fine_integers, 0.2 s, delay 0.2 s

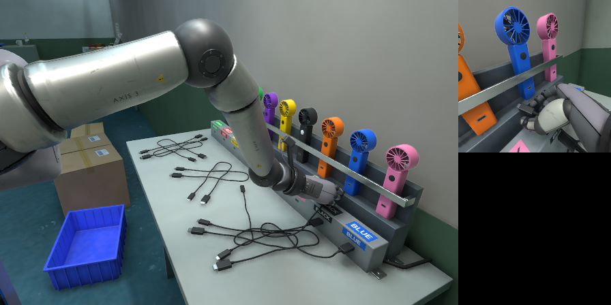R 674 -193 892, 78 29 -55, 35 -94 0, 14, tips 12 21 104, 13 58 105, 5 36 62, -8 33 56. Base. Camera 170 -573 1269, 45 78 -43, 87 -49 1
67388,-19272,89225,-25792,-4682,-13977,1381,1246,2078,10425,1258,5812,10543,517,3627,6181,-811,3349,5567,0,0,0

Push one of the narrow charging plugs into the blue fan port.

67371,-19261,89207,-25787,-4696,-13974,0,1271,2949,10226,1341,4833,10342,522,3627,6005,-811,3349,5319,3,0,1
